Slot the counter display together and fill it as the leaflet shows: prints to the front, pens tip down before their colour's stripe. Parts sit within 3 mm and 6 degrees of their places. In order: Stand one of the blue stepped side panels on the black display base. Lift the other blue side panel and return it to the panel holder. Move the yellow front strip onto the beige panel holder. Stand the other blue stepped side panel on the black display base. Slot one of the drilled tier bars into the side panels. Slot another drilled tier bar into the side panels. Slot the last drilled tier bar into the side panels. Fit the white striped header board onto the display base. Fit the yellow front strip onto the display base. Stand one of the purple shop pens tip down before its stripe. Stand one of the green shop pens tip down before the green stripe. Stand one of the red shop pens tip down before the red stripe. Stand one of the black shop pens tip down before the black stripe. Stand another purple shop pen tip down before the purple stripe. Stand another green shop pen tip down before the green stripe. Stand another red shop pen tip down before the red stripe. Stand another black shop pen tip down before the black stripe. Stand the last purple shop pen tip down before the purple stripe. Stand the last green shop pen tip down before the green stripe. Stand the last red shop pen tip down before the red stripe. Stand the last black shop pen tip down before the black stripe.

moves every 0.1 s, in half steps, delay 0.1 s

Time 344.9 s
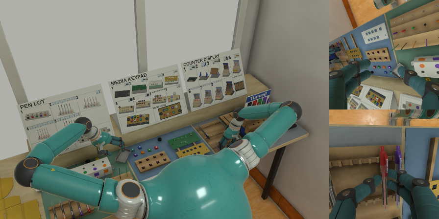C539 R585812547477597488414474456008t500487646i512512647m488512647e638713507 L447760493545586523412547493049t500534645i512467647m488468646e395697411

Rt500508496i500494497m500494497
Rt500511495i500492496m500492496
Rt500510496i500493497m500493497
R500492500
R501474501
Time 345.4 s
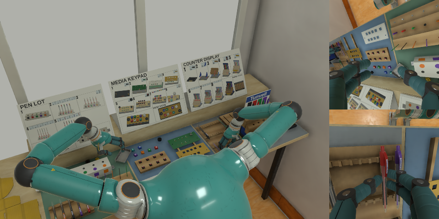C539 R585812547477597488414474456006t500488645i512511646m488511646e638713507 L447760493545586523412547493049t500534645i512467647m488468646e395697411

R507456504507494499500
R518448507518480498500
R533444513533466496500
R547442521545454491500
R557444525551444486500
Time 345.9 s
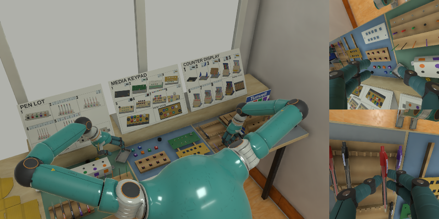C539 R589800549480598499421483441006t500488645i512511646m488511646e642704500 L447760493545586523412547493049t500534645i512467647m488468646e395697411

R561448527552442481500
R560452528551444474500e517460438
R560454528549444470500e511466443
R558458529546446464500
R557464528546452459500
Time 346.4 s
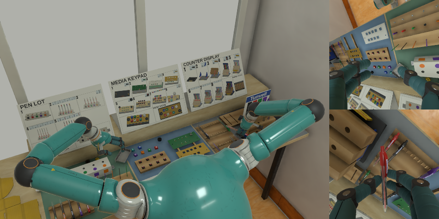C539 R606786558489592539465533412006t500488645i512511646m488511646e647691483 L447760493545586523412547493049t500534645i512467647m488468646e395697411

R552466527544454456500e505484463
R548470522541458453500e510498467
R545472522538462450500e511508472
R544474521538464445500
R541474518539466440500
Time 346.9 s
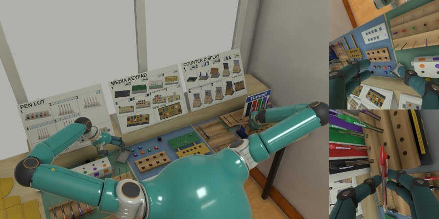C539 R620777566501571570523568431006t500488645i512511646m488511646e648688473 L447760493545586523412547493049t500534645i512467647m488468646e395697411

R535476515538470436500
R530480513536472432500
R523482508534478429500
R520482503534484426500e500520537
R513486499532488425500
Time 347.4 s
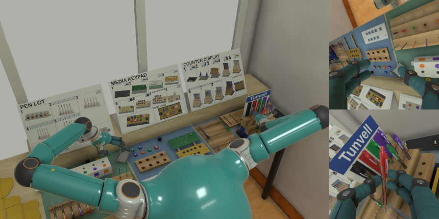C539 R630771570512541590574557464006t500488645i512511646m488511646e649692475 L447760493545586523412547493049t500534645i512467647m488468646e395697411

R508490497531494426500
R509502508525500438500
R509508525520502452500
R510516538510502473500
R510518541503502492500
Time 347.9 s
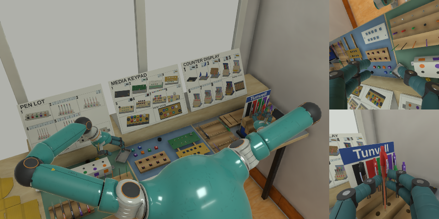C539 R634768572521502598598504479006t500488645i512511646m488511646e647701490 L447760493545586523412547493049t500534645i512467647m488468646e395696411

R507510527
R503504508500500500500
hold
hold
R500502500
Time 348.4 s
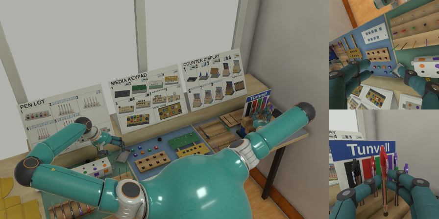C539 R635770578522500598598500478006t500488645i512511646m488511646e645704495 L447760493545586523412547493049t500534645i512467647m488468646e395696411

R500504500
R501508499500500497500
R501510499
R500512500500500500500
R500510500
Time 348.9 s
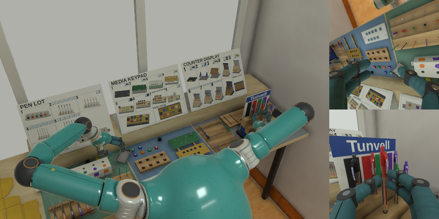C539 R635772578522499598598499478006t500488645i512511646m488511646e645705496 L447760493545586523412547493049t500534645i512467647m488468646e395696411

R500510500
R500510503
R500512503
R500512503
R501510504
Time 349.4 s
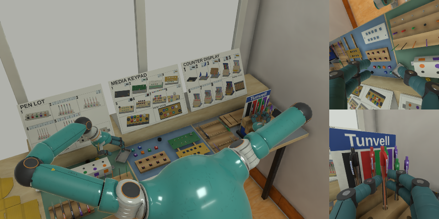C539 R635776578522499598598499478006t500488645i512511646m488511646e644707498 L447760493545586523412547493049t500534645i512467647m488468646e395696411

R501510504
R500508500
R499506493
R496504490
R497502492
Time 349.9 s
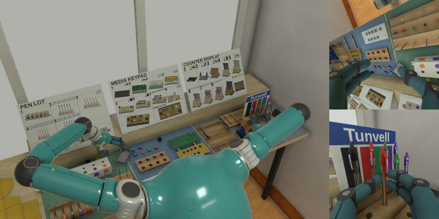C539 R635778578522500598598499478006t500488645i512511646m488511646e643709500 L447760493545586523412547493049t500534645i512467647m488468646e395696411

R500502500
R503502508
R503502511
R501500504
R499500496
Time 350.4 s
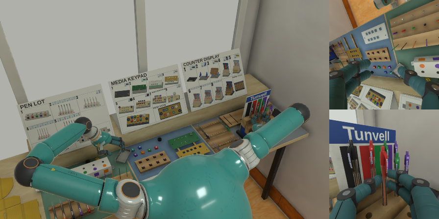C539 R635778579522500598598499478006t500488645i512511646m488511646e643710500 L447760493545586523412547493049t500534645i512467647m488468646e395696411

R496502490
hold
R500502500
R504502507
R504504510
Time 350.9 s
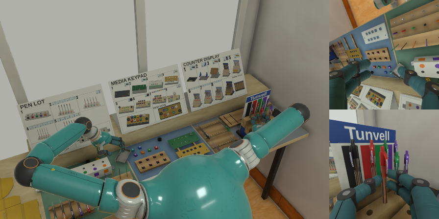C539 R635779577522499598598499478006t500488645i512511646m488511646e643710500 L447760493545586523412547493049t500534645i512467647m488468646e395696411

R501506504
R499508499
R499508496
R499510496
R499510499
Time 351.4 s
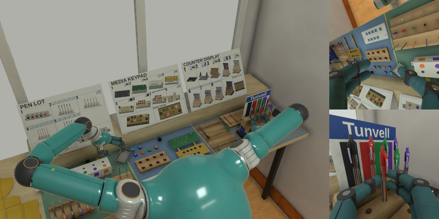C539 R635780578522500598598499478006t500488645i512511646m488511646e643711501 L447760493545586523412547493049t500534645i512467647m488468646e395696411

R500506500
R500502500
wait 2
Rt500506498i500497499m500496499
Rt500501500i500499500m500499500
Rt500499500i500501500m500501500
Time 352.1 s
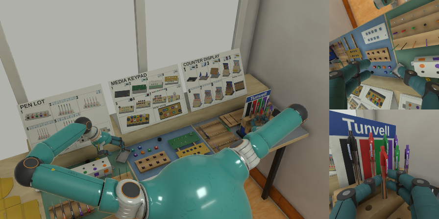C539 R635782578522500598598499478006t500488646i512511646m488511646e642712502 L447760493545586523412547493049t500534645i512467647m488468646e395696411

Rt500497500i500503500m500503500
hold
hold
hold
Rt500499500i500501500m500501500
R499500490m500501500
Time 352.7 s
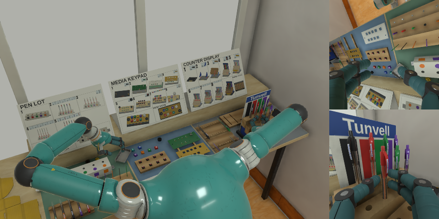C539 R635782578522500598598499478012t500484646i512514647m488514647e642712502 L447760493545586523412547493049t500534645i512467647m488468646e395696411

R493500470
R490500456499500504500m500501500
R491502455496502513500
R493502465490504530500
R496500482483510551500
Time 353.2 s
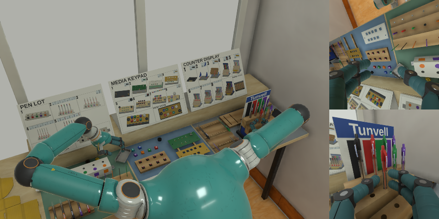C539 R633782570522502597597503478014t500484646i512515647m488515647e644711500 L447760493545586523412547493049t500534645i512467647m488468646e395696411

R497498494481516565500
R499500499479520569500
R496500499478524568500
R493500496478528565500e514468449
R490500493479534564500e512478453
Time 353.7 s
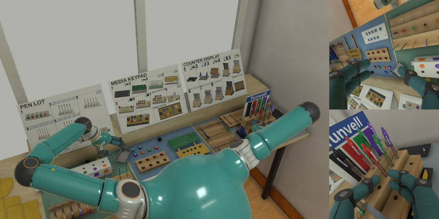C539 R632783567527534590576550458014t500484646i512515647m488515647e647699489 L447760493545586523412547493049t500534645i512467647m488468646e395696411

R489500492481538562500e508484463
R486500489481542559500e506488475
R482500487479546555500e504494484
R477504486478548554500
R473508485479552550500
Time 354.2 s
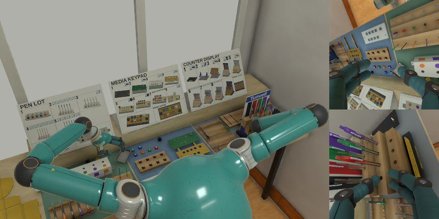C539 R628783564527566570518568429014t500484646i512515647m488515647e649695480 L447760493545586523412547493049t500534645i512467647m488468646e395697411

R469510483478556545500
R463516483476560541500
R455522486478562537500
R448532488478562531500
R445540493478560526500
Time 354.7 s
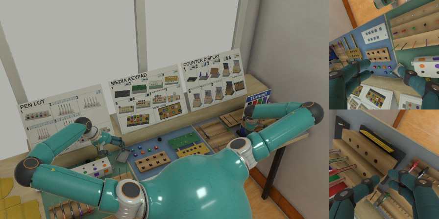C539 R619787559524589539451546426014t500484646i512515647m488515647e647697487 L447760493545587523412547493049t500534645i512467647m488468646e395697411

R448542499480552520500
R453538504483542514500
R462534504487534510500
R473526504492524506500
R487514501
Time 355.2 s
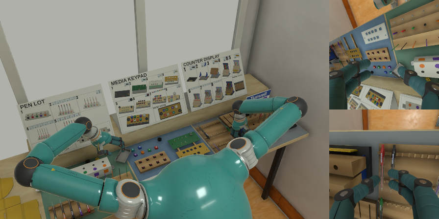C539 R605798558519597512416523451014t500484646i512515647m488515647e639704504 L447760493545587523412547493049t500534645i512467647m488468646e395697411

hold
R501500499
R501500499500500500500
R500506500
R500520500
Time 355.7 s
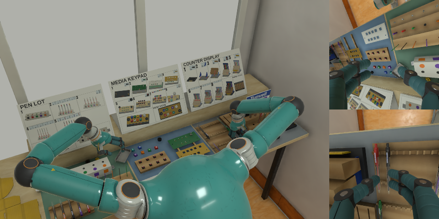C539 R603800558519598510413521455014t500484646i512515647m488515647e638705506 L447760493545586523412547493049t500534645i512467647m488468646e395697411

R503532500
R503534500
R500530500e492504514
R500528500500502500500
R500524500
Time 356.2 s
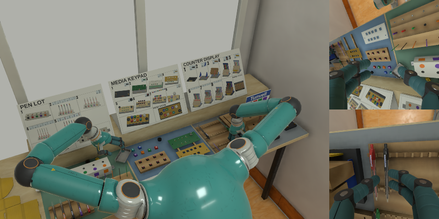C539 R604807558519598509413521455014t500484646i512515647m488515647e636707508 L447760493545587523412547493049t500534645i512467647m488468646e395696411

R501526499500500500500
R501516499
hold
R500502500
hold
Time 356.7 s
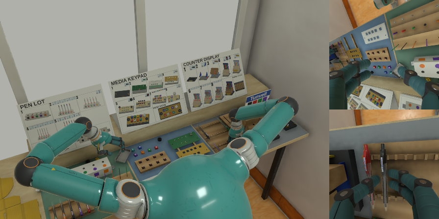C539 R604812558519598509413521456014t500484646i512515647m488515647e635709510 L447760493545586523412547493049t500534645i512467647m488468646e395696411

hold
Rt500505500i500495500m500495500
hold
Rt500506500i500495500m500495500
Rt500501499i500499499m500499499
Rt500505497i500496498m500497498
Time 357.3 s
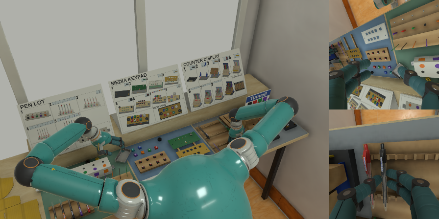C539 R604812558519598510413521456008t500487646i512512647m488512647e635709510 L447760493545586523412547493049t500534645i512467647m488468646e395696411

Rt500508496i500493497m500494497
Rt500510496i500492497m500492497
hold
R500492500
R500474500
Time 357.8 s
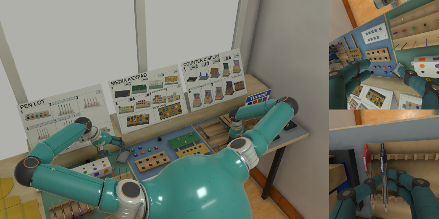C539 R604812558519598510413521456006t500488645i512512646m488511646e635709510 L447760493545586523412547493049t500534645i512467647m488468646e395696411

R503456500501494499500
R511444500507482496500
R520434500513464490500
R531426500520446483500
R538424504524436476500
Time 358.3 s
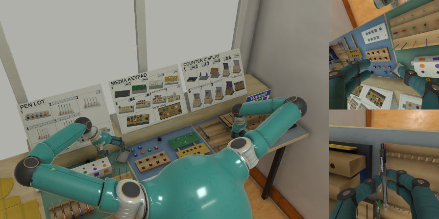C539 R607797558521595521425530441006t500488645i512512646m488511646e640703503 L447760493545586523412547493049t500534645i512467647m488468646e395696411

R542430508522434469500
R545440514521434465500e529482431
R547448515522438460500
R544454518522440457500
R544460518521444450500
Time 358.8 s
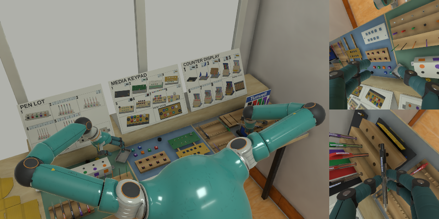C539 R620780562526579556485561422006t500488645i512512646m488511646e648697484 L447760493545586523412547493049t500534645i512467647m488468646e395697411

R538468518521448448500
R534472517521450445500
R528476514522454440500
R520482511522458438500
R511484506522464435500e499508513
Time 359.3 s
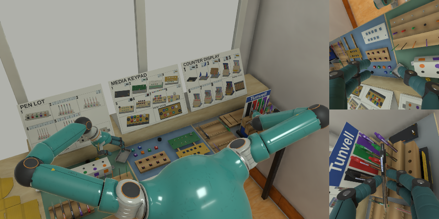C539 R629771567527550582554563444006t500488645i512512646m488511646e650693476 L447760493545586523412547493049t500534645i512467647m488468646e395697411

R503486500522468432500e499514524
R493488496522472429500e495518540
R483492489522478429500
R479500493522482435500
R483506511520488446500
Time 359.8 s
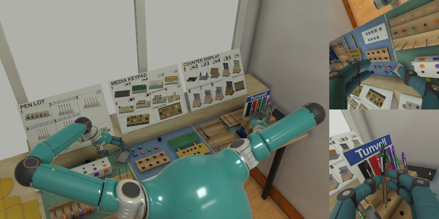C539 R628767566524514596594520474006t500488645i512512646m488511646e648697484 L447760493545586523412547493049t500534645i512467647m488468646e395696411

R493514527513494462500
R502520538507498482500
R507516535
R504508518
hold
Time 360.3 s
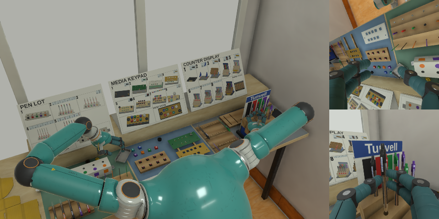C539 R627770573521499598598500479006t500488645i512512646m488511646e645705496 L447760493545587523412547493049t500534645i512467647m488468646e395696411

hold
hold
R499504501
R497510500501500499500
R499512499
R500512500
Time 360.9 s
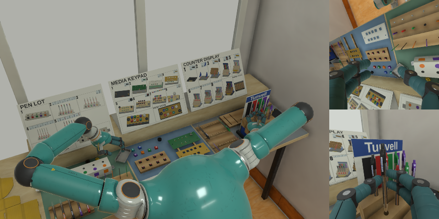C539 R627771574522499598598500478006t500488645i512512646m488511646e644706497 L447760493545586523412547493049t500534645i512467647m488468646e395696411

R500510500
R500512500
R501512501
R503510503
R501510501
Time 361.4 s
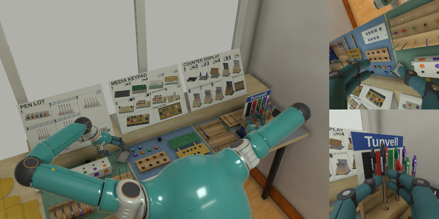C539 R627775574521499598598500479006t500488645i512512646m488511646e643709500 L447760493545586523412547493049t500534645i512467647m488468646e395696411

R500510503
R500510503
R500510503
R499508499
R499504493
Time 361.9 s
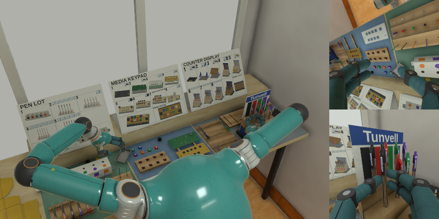C539 R627777575522499598598500478006t500488645i512512646m488511646e643711501 L447760493545586523412547493049t500534645i512467647m488468646e395696411

R497502489
R497502494
R500502503
R503502508
R503502508
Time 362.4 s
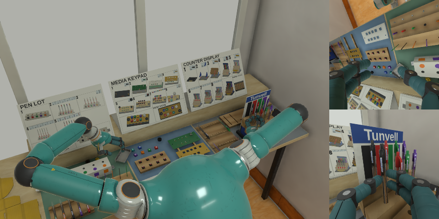C539 R627779573522499598598500478006t500488645i512511646m488512646e642711502 L447760493545586523412547493049t500534645i512467647m488468646e395696411

R501502501
R499502493
R496504490
R499504496
R501502504
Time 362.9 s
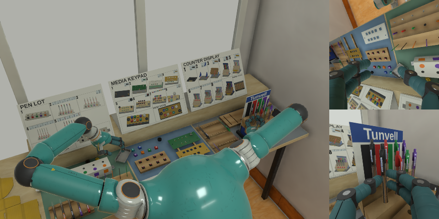C539 R627779573522499598598500478006t500488645i512511646m488512646e642712502 L447760493545586523412547493049t500534645i512467647m488468646e395696411

R503500508
R503502508
R500506503
R499508496
R499510496
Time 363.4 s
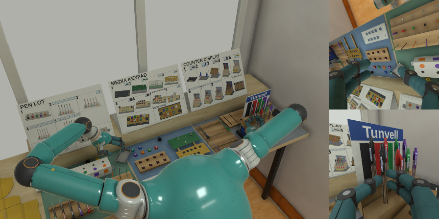C539 R627780574522499598598500478006t500488645i512511646m488512646e642713503 L447760493545586523412547493049t500534645i512467647m488468646e395696411

R499510499
R500510500
hold
hold
hold
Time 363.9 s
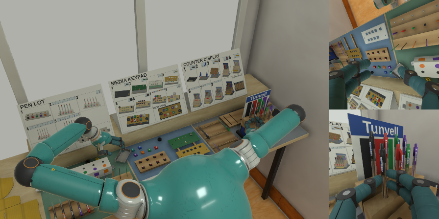C539 R627782574522499598598500478006t500488645i512511646m488512646e641714504 L447760493545586523412547493049t500534645i512467647m488468646e395696411

Rt500505498i500495498m500496499
Rt500501500i500499500m500499500
Rt500499500i500501500m500501500
Rt500498500i500503500m500502500
Rt500498500m500502500
hold
